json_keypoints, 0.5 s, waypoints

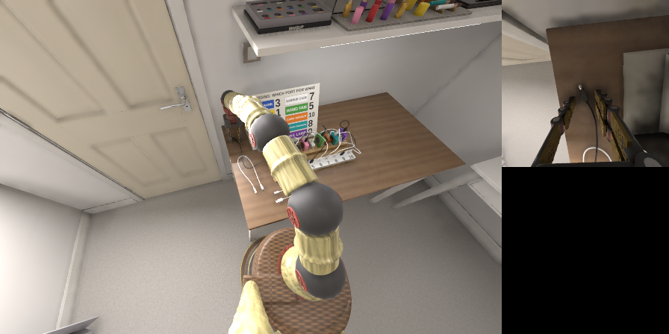R 715 296 21, -1 -1 -100, 23 -97 1, 42. Base. Camera 47 196 815, 51 0 -86, 1 -100 0
{"arm": {"points": [716.1, 296.4, 141.5, 708.3, 325.6, 21.3, 722.2, 265.5, 21.6]}, "base": [0.0, 0.0, 0.000]}

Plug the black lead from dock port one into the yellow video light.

{"arm": {"points": [713.8, 296.6, 140.7, 711.4, 306.3, 20.6, 716.3, 285.1, 20.8]}}
